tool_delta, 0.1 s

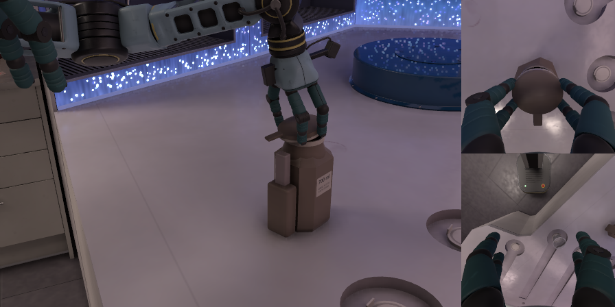R -200 122 374, 0 100 0, 39 0 92, 112, tips 19 -66 131, 19 66 131, -19 66 131, -19 -66 131. L 110 326 804, 18 98 8, 38 1 -93, 61, tips 19 38 130, 19 -40 131, -19 -39 131, -19 38 131. Camera 517, -1 42 91, 100 3 0

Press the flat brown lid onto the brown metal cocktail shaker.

R500500500500500500500 L506500505500500500485t499469492i501549482m501550481r501453482
